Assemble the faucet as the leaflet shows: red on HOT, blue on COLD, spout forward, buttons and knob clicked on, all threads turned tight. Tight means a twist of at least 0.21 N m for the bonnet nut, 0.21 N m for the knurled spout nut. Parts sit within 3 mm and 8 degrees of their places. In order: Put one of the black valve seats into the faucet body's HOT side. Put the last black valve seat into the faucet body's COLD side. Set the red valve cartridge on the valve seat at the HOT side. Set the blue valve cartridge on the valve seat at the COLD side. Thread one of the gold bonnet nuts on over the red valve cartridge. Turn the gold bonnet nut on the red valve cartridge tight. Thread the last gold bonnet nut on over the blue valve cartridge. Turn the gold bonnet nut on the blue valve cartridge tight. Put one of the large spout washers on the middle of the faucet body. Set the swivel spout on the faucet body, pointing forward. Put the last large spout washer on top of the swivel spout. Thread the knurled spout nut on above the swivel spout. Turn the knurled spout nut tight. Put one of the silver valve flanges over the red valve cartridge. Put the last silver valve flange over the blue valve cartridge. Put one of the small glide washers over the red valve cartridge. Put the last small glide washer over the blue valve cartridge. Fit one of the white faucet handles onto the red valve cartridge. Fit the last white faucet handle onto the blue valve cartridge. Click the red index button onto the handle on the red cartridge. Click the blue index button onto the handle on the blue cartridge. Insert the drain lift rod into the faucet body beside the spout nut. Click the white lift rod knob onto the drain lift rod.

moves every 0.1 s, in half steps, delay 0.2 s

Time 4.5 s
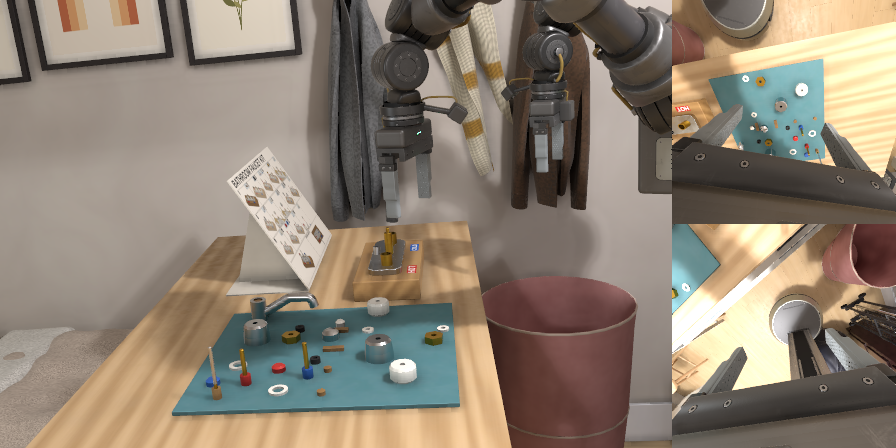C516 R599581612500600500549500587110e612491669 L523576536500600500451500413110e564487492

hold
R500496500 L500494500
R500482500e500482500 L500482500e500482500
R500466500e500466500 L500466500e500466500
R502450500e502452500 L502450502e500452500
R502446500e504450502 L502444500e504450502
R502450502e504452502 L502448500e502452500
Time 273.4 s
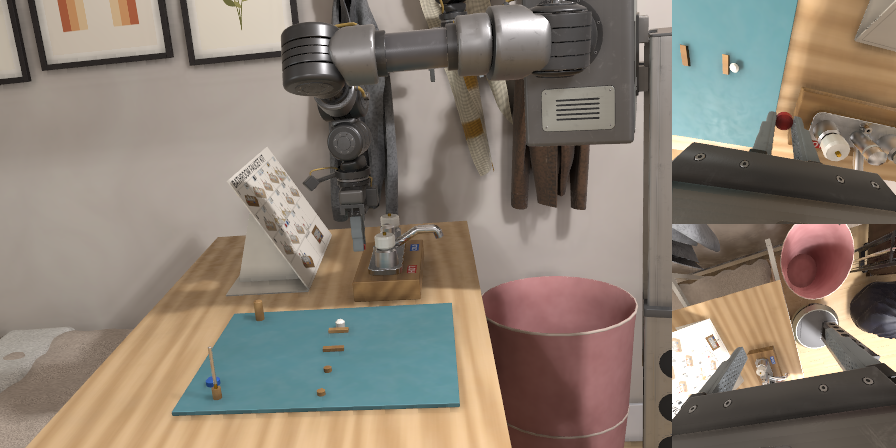C516 R573546729500600500599499486110e630471750 L504612609500600500514500599023e491516554

L546488575e520496579
L531502552
L518514531
L507514512
hold
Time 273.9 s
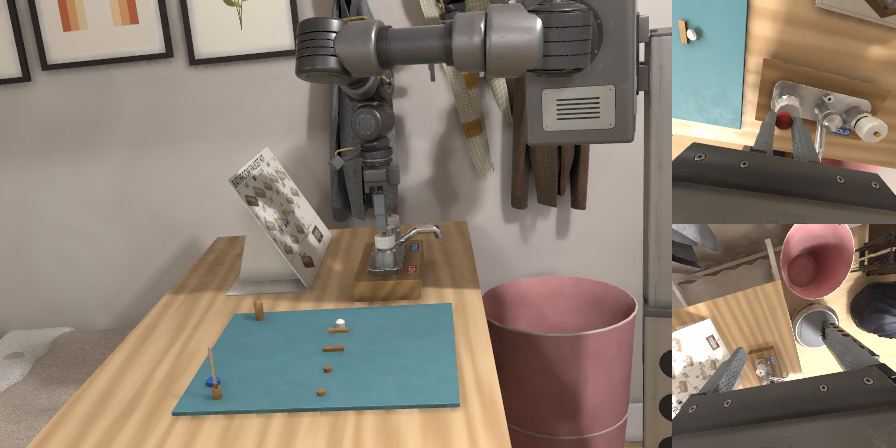C516 R574546729500600500599500486110e630471750 L515609628500600500514500599023e495514576

hold
hold
hold
hold
hold
hold
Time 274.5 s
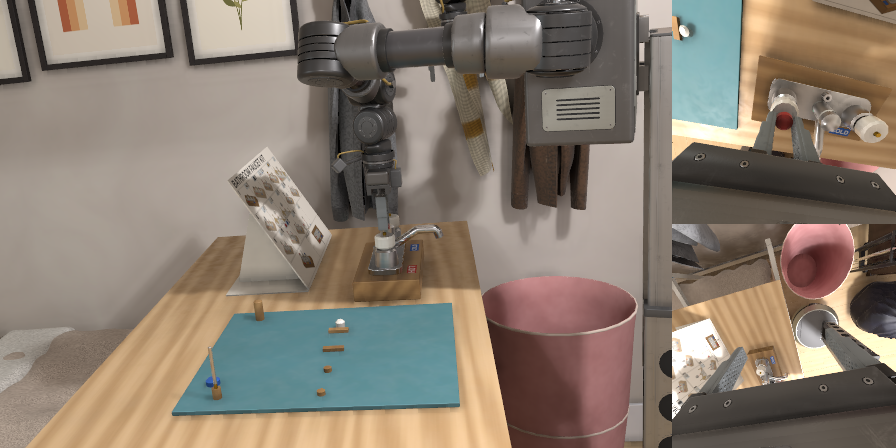C516 R574546729500600500599500486110e630471750 L516610629500600500514500599023e496516578

hold
L500504500
L500508500
L500512500
L500512500
L500512500
L500512500
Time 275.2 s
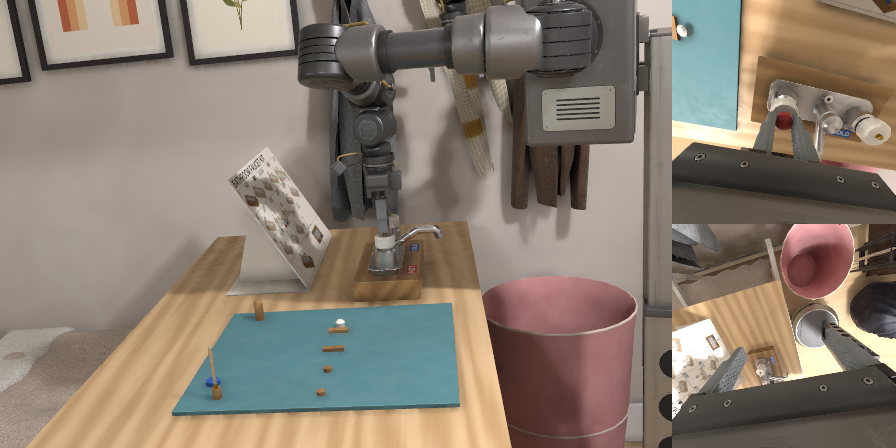C516 R574546729500600500599500486110e630471750 L516612629500600500514500599023e496518578

L500512500
L500512500
L500516500
hold
hold
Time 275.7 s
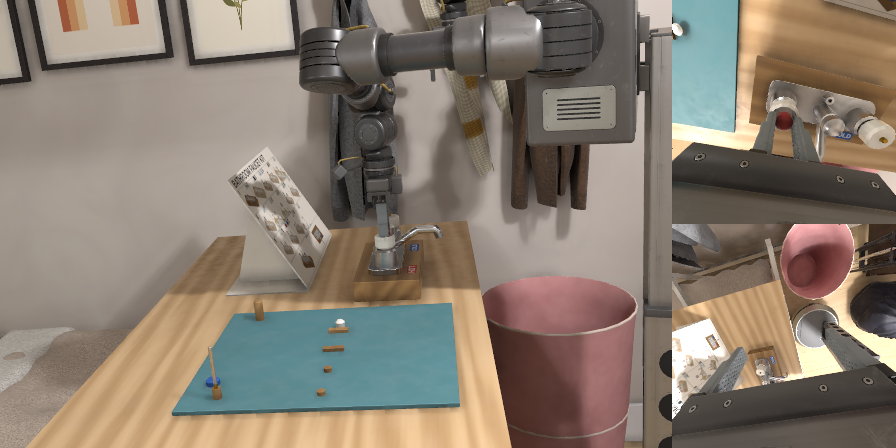C516 R574546728500600500599500486110e630471750 L516614630500600500514500599023e496519579

L498502500
hold
hold
hold
hold
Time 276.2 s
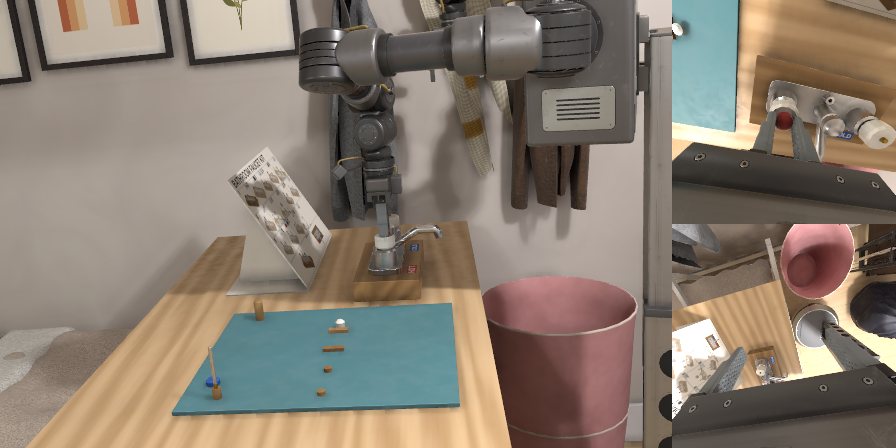C516 R574546729500600500599500486110e630471750 L516614630500600500514500599023e496519579

hold
L500500498
L500498498
hold
hold
hold
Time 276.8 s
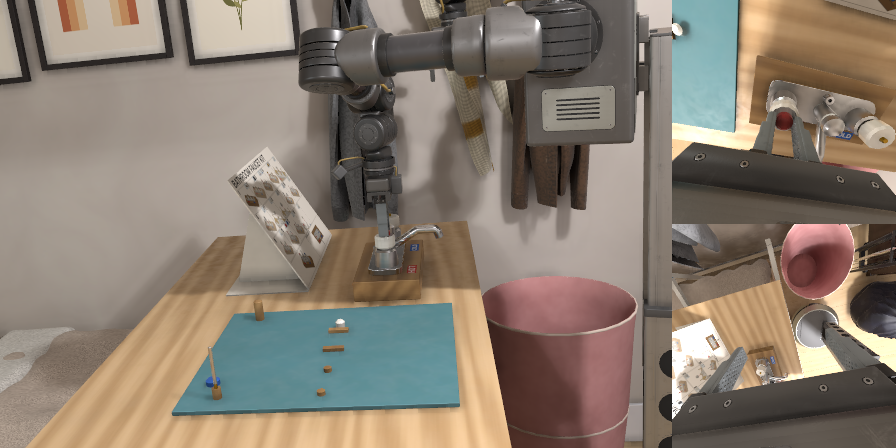C516 R573546729500600500599500486110e630471750 L516614630500600500514500599023e496519578

hold
hold
L500498498500500500510
hold
hold
L500498500
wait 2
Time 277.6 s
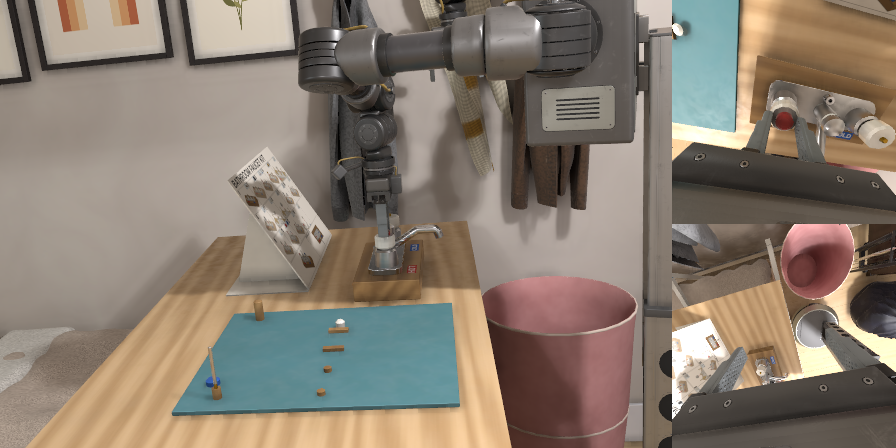C516 R574546729500600500599500486110e630471750 L516613629500600500514500599033e496519578

hold
L498476498
L494456492
L476452471500496500500e492454468
L457468444500490500500e487450443
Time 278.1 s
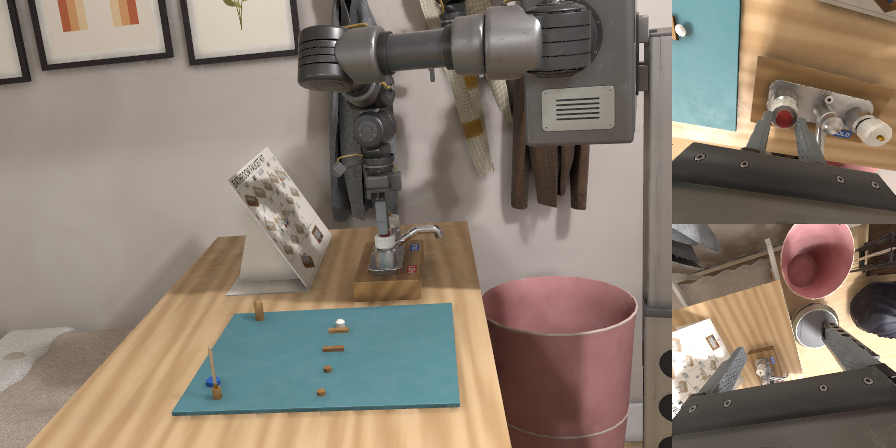C516 R573546729500600500599499486110e630471750 L515610629500600500514500599033e496518578

L432490418500480500500e480466415
L419510402500472498500
L411526395500464498500
L412534391500460500500
L413534393500456502500
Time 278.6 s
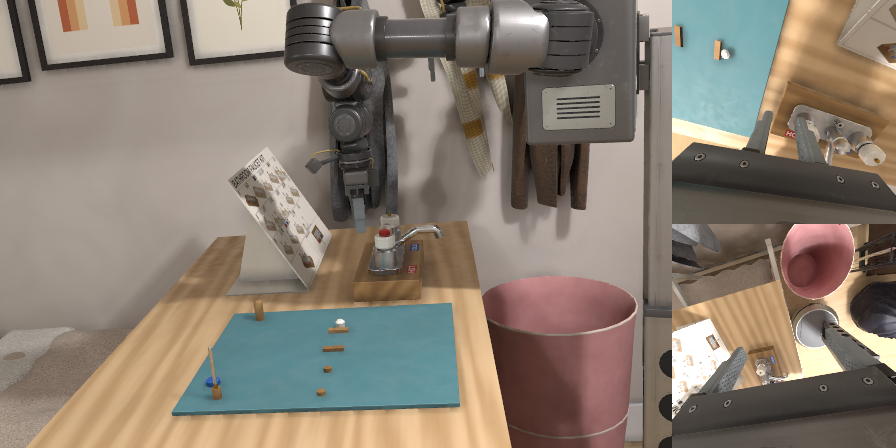C516 R574546729500600500599500486110e630471750 L501607612500600500499500600033e492509562

L415532395500454500500
L415532397500452500500e506516416
L413534397500452500500
L413534395500452502500
L413534395498452502500
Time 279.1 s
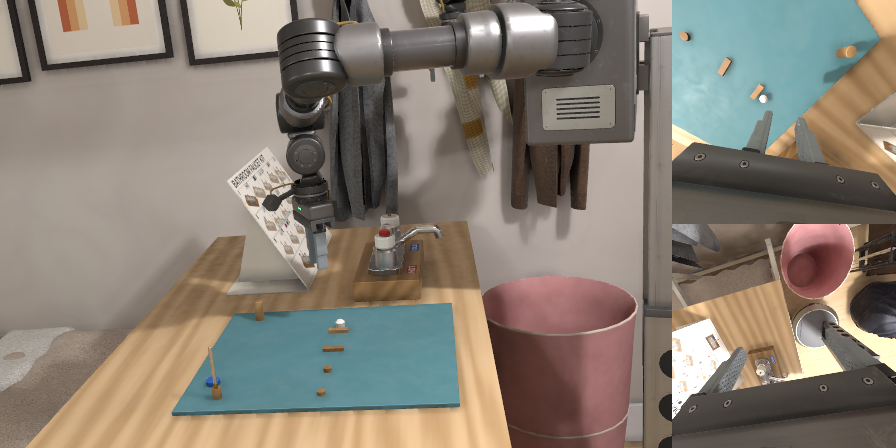C516 R574546729500600500599500486110e630471750 L480615586500600500461500592033e491515536

L413532397498452502500
L413534397500454500500
L413532395500458500500
L413534395500460500500
L417534402500466502500
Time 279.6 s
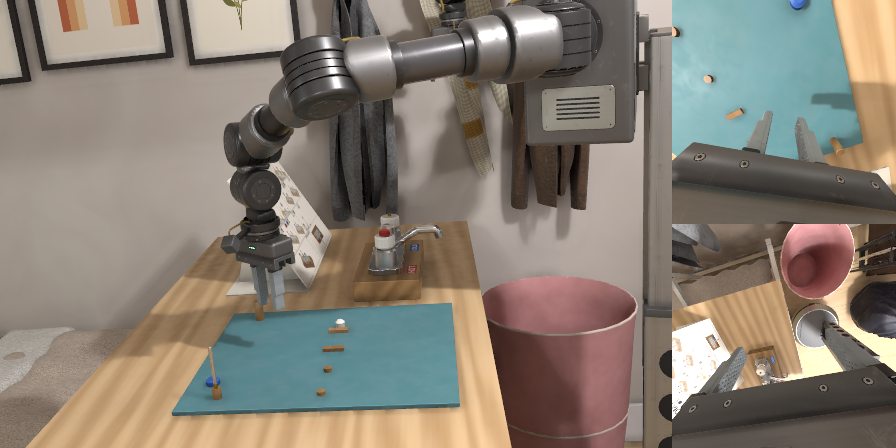C516 R574546729500600500599500486110e630471750 L458624560501600500427500568033e493522523

L423536408500472502500
L436536423498482502500
L449536441e495550558
L466534464
L479528481
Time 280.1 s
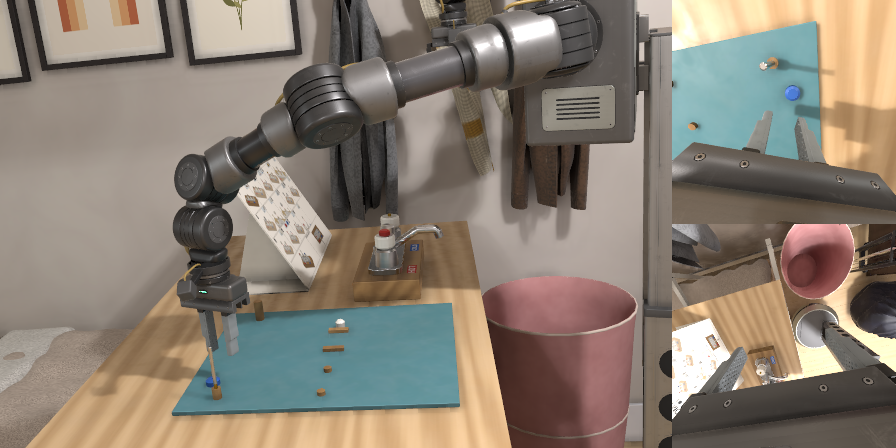C516 R573546728500600500599500486110e630471750 L439633537501600500413500549033e494532527

L490516495
hold
L500502500
hold
hold
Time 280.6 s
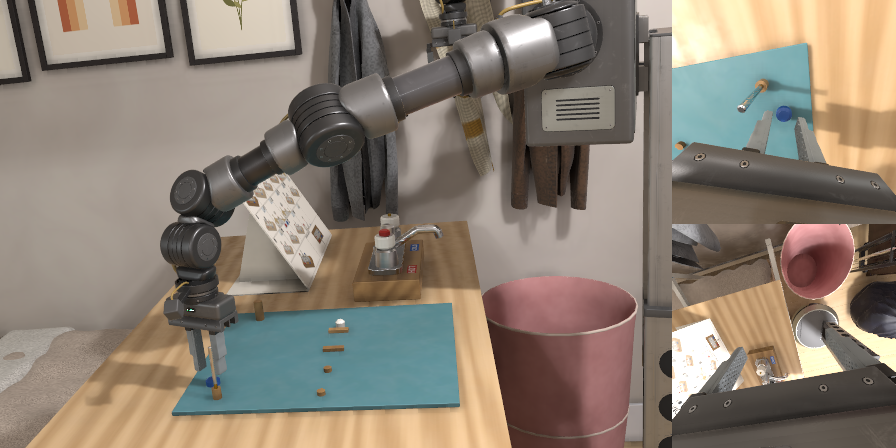C516 R573546729500600500599500486110e630471750 L435637533500600500413500549033e494541536

hold
hold
L500508500
L500518500
L500524500
L498520500
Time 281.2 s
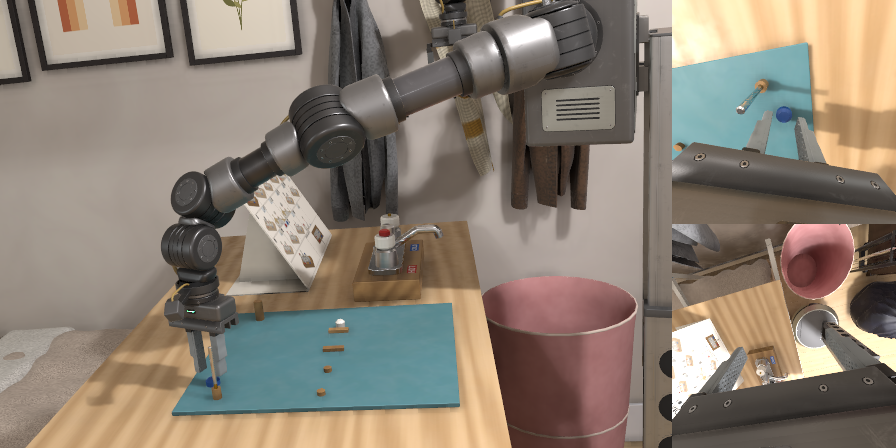C516 R574546729500600500599500486110e630471750 L435638533500600500413500549033e494541536

L498516500
L500512502
L500506500
hold
hold
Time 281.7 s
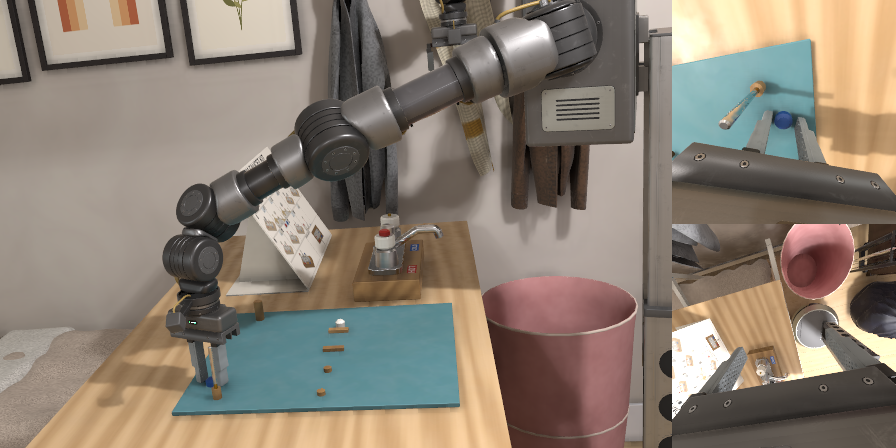C516 R573546729500600500599500486110e630471750 L435643533500600500413500549033e495547540

hold
L500500500500500500479
hold
hold
hold
hold
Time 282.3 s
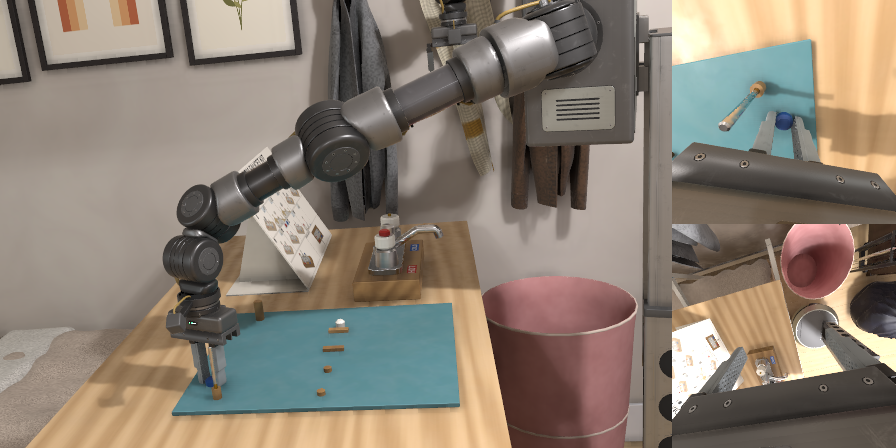C516 R573546729500600500599500486110e630471750 L435643533500600500413500549023e495547541

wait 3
L502478502
L507458510
L526446537502502500500
L546450569502508498500
L561452595500516500500
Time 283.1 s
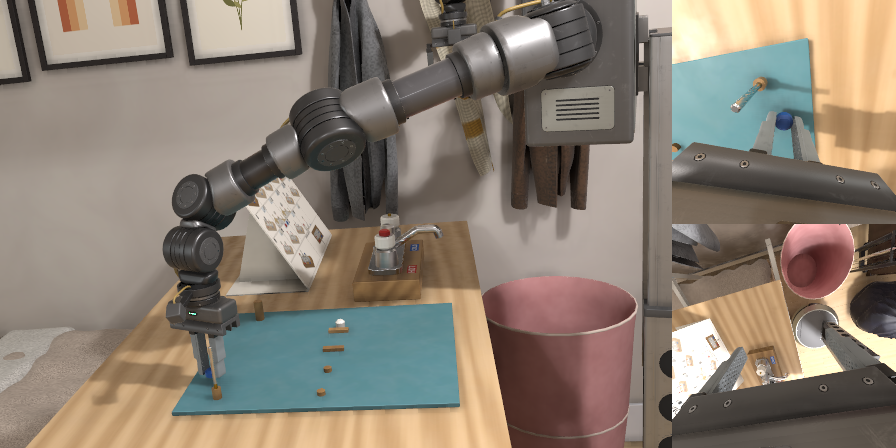C516 R573546729501600500599499486110e630471750 L436638535500600500413500549023e494542537

L570460610500522498500
L576468616500528498500
L576472618500530498500
L576472620500534500500
L576472616500534498500
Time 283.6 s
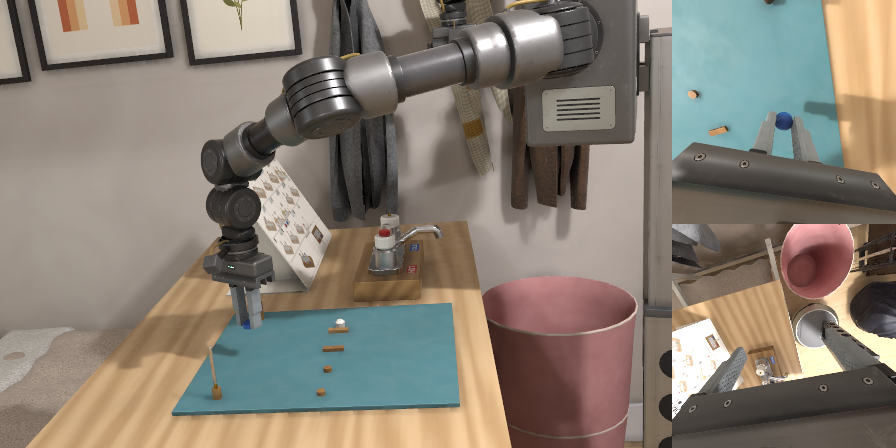C516 R574546729500600500599500486110e630471750 L452628560500600500423500563023e493529525

L578472616500538498500e489482558
L576472616500538498500e490480568
L576472618500540498500e492482578
L576472618500540498500e496482586
L576470618500540500500
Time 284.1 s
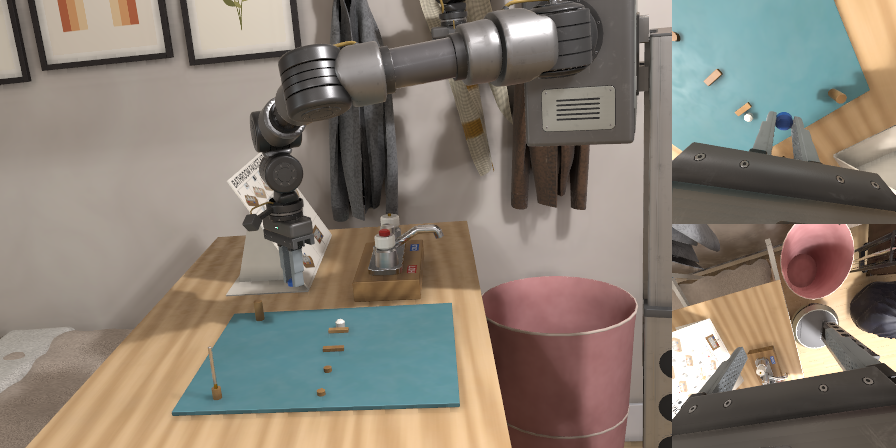C516 R574546728500600500599500486110e630471750 L471620589500600500446500584023e491524537

L576470616500538500500
L576472616500538500500
L574472616500538500500e516472613
L576470618500538500500e526468618
L576470616500536498500e534476614
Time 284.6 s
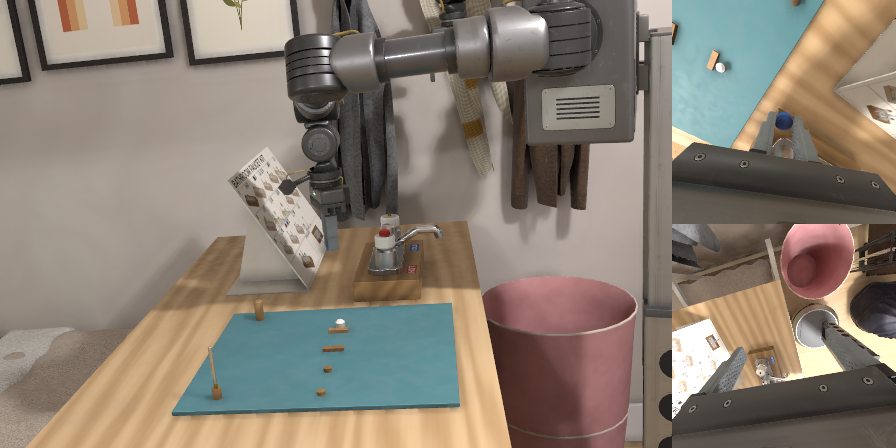C516 R574546729500600500599499486110e630471750 L490613618500600500477500597023e491521560

L578470618502532498500e544470614
L574472616502528500500e556462619
L572474614500526500500
L570480610500522500500
L561502591
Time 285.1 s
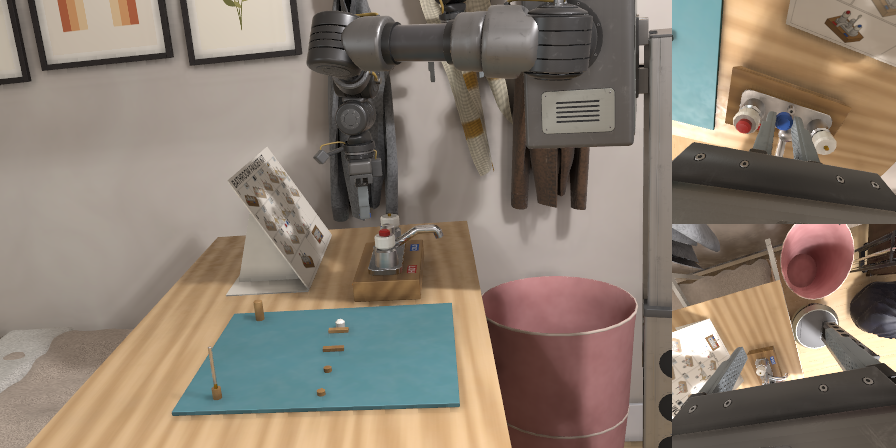C516 R573546729500600500599500486110e631472750 L508606648500600500506500600023e501512589

L548514575502506500500
L530526546
L513528523
L504520506
hold
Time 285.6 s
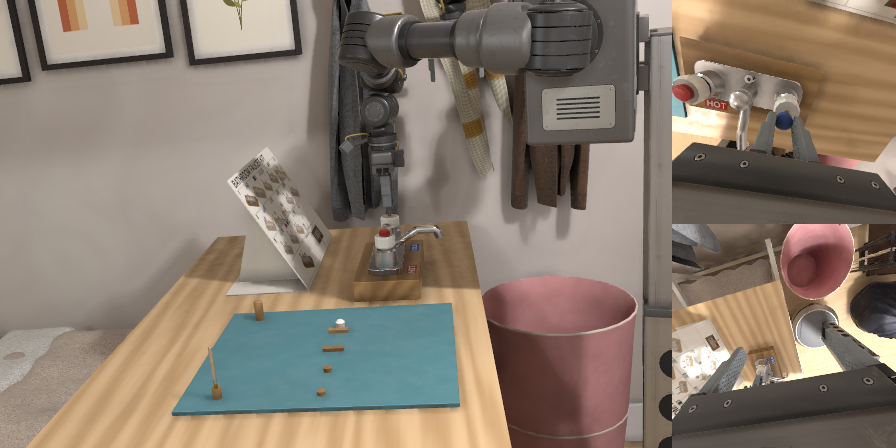C516 R574546729500600500599500486110e630471750 L521609667500600500514500599023e515515611

hold
L500500500
hold
hold
hold
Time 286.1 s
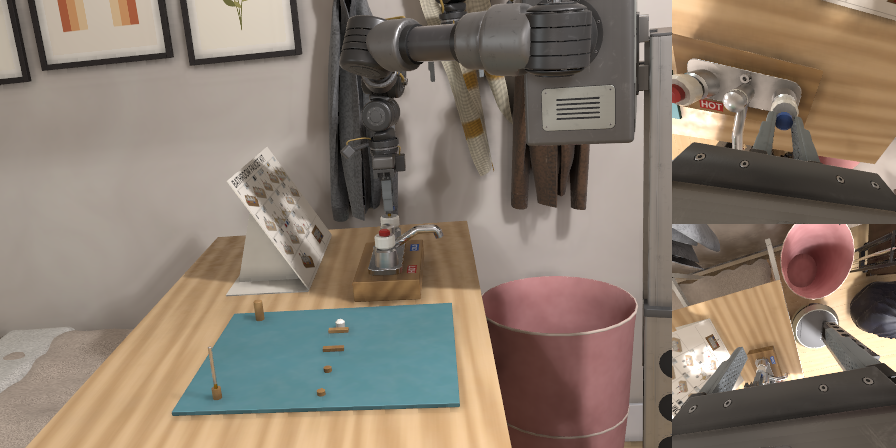C516 R574546729500600500599500486110e630471750 L521610667500600500514500599023e516516611

hold
L500502500
L498508500
L500512500
L500512500
L500512500
L500512498
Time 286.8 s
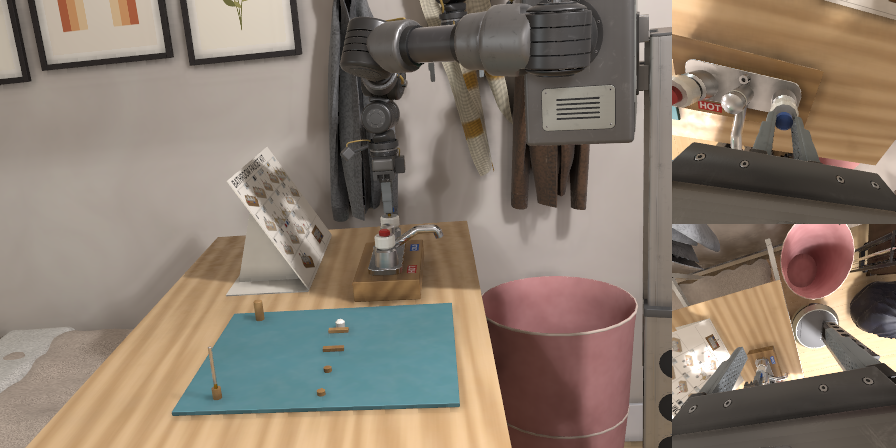C516 R574546729500600500599500486110e630471750 L521612667500600500514500599023e516517611

L500512498
L500512500
L500514500
hold
hold
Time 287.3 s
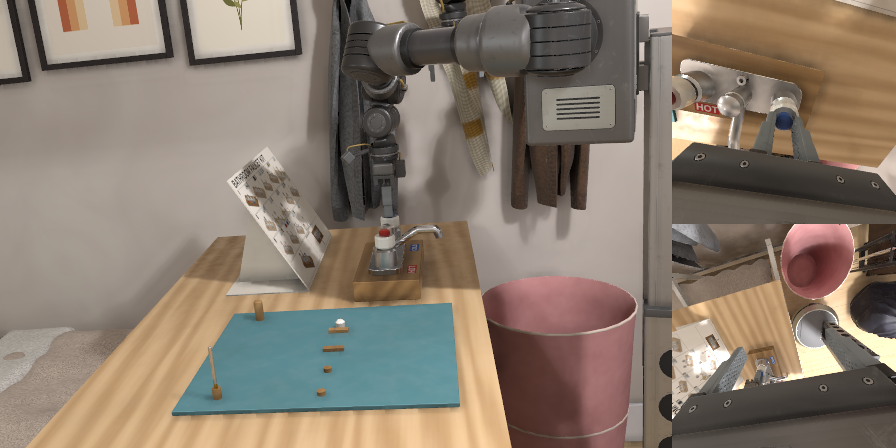C516 R574546729500600500599500486110e630471750 L521614667500600500514500599023e516519612

hold
L500504498
L500498498
L502496498
hold
hold
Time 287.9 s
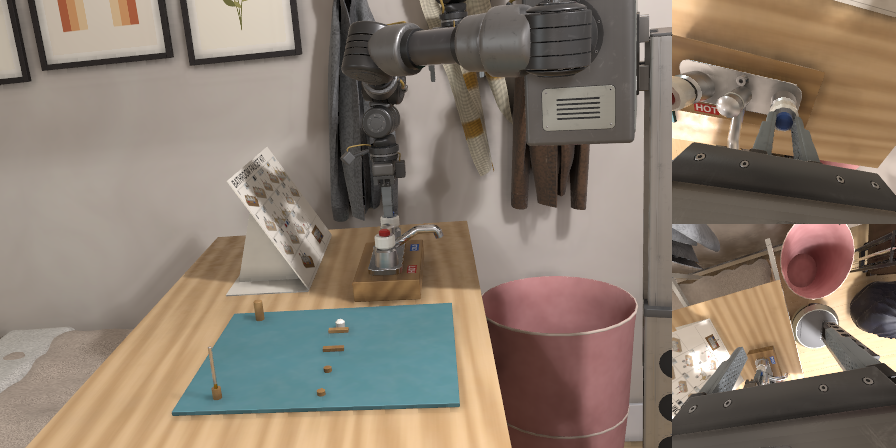C516 R573546729500600500599499486110e630471750 L521614667500600500514500599023e516519612

hold
hold
L502500498
hold
hold
hold
L500500500500500500500
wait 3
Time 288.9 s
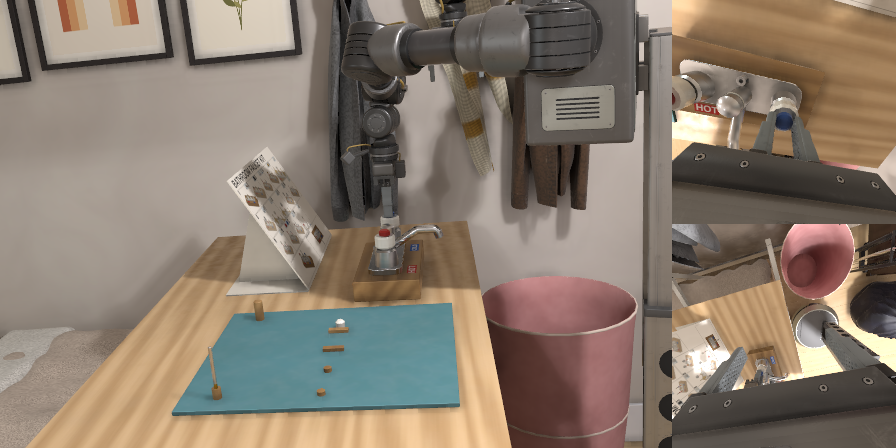C516 R573546729500600500599500486110e630471750 L521614667500600500514500599023e516519612

L500500498500500500510
hold
hold
hold
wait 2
L500474500
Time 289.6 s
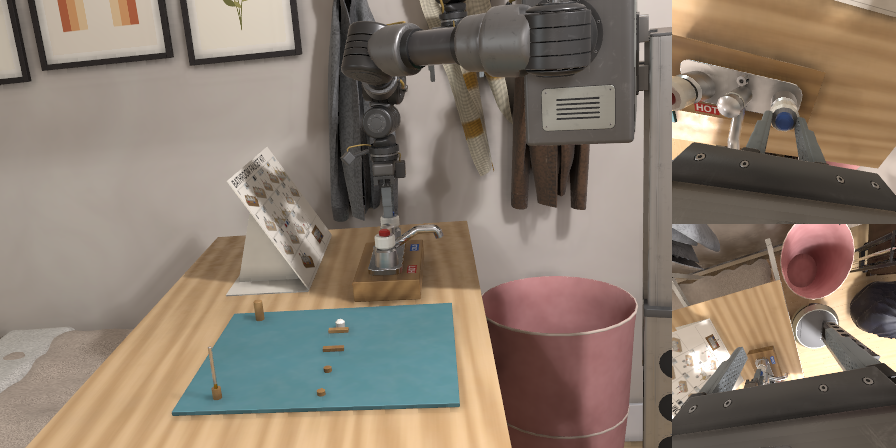C516 R574546729500600500599500486110e630471750 L521614667500600500514500599033e516519612

L498452496
L487448475
L475462449
L454478417
L439490395500498500485
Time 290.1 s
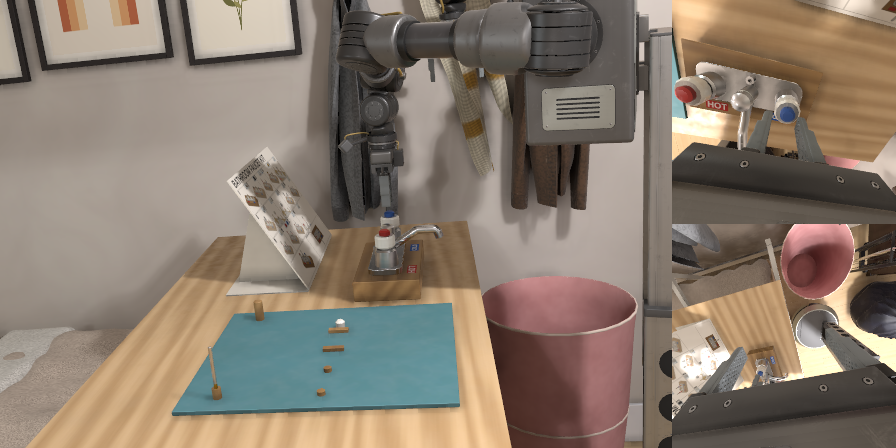C516 R574546729500600500599500486110e630471750 L519605663500600500514500599033e512512606

L432502380
L432508376e442490385
L432508376
L434508380
L434508380
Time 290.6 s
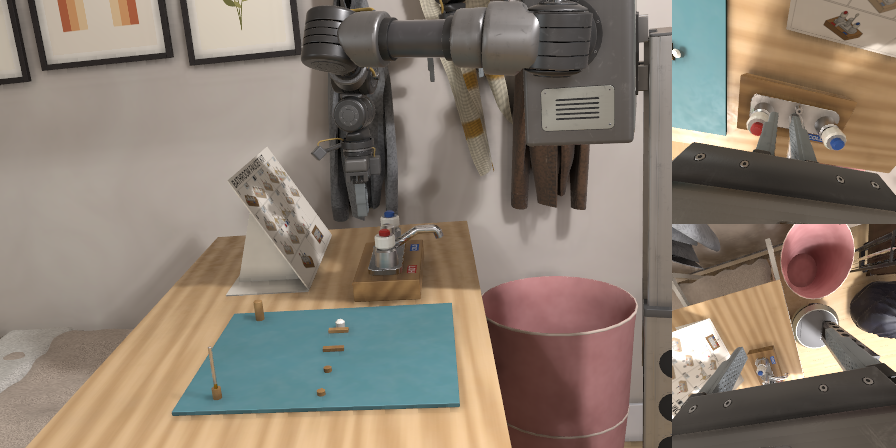C516 R573546729500600500599499486110e630471750 L504605637499600501514499599018e499510585

L432508376
L432508376
L432508378e492494391
L432508378e499492400
L432508378
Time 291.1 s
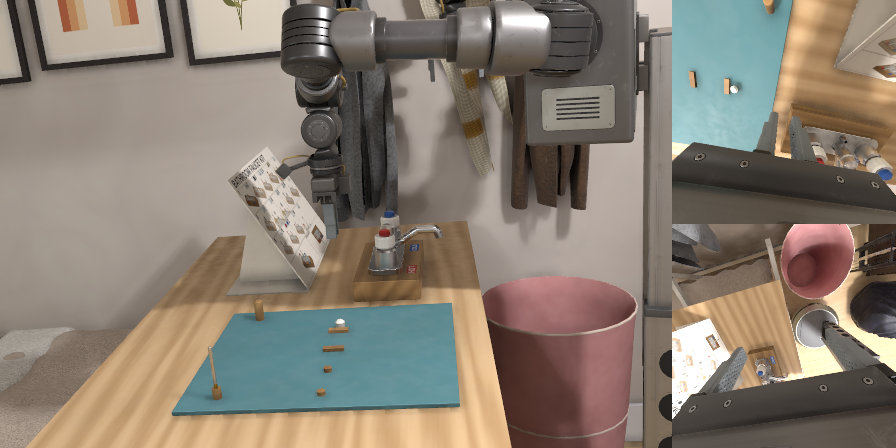C516 R573546729500600500599500486110e631471750 L487607607500600501514499599018e491510555

L434508380
L432508380
L432508378
L432508380
L432508378
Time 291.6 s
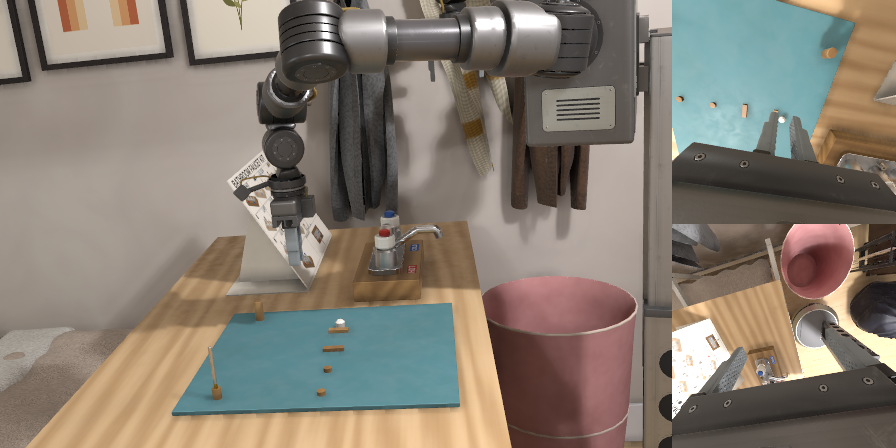C516 R574546729500600500599500486110e631471750 L470609577500600501514500599018e492509530

L432508380
L434508378498500500500
L434510378e510522464
L436510384e507530478
L440514391
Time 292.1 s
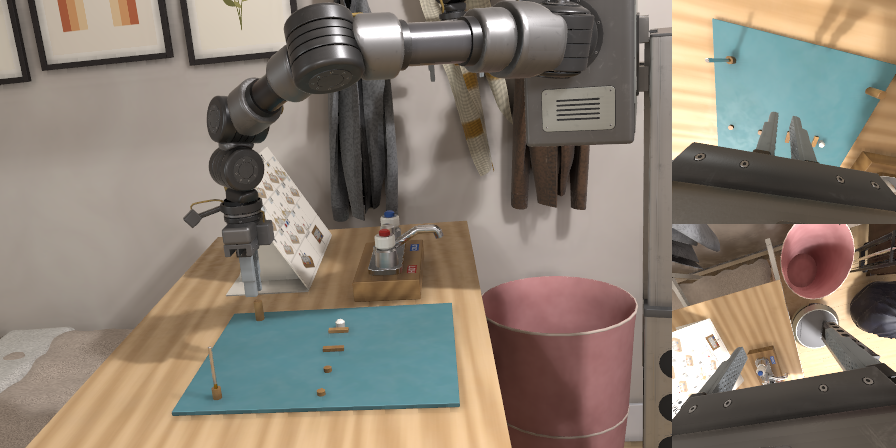C516 R574546729500600500599500486110e631471750 L453611546500600500514500599018e496511514

L447518407
L458520428e495534516
L472522454e495538516
L485524473e495530514
L493516490
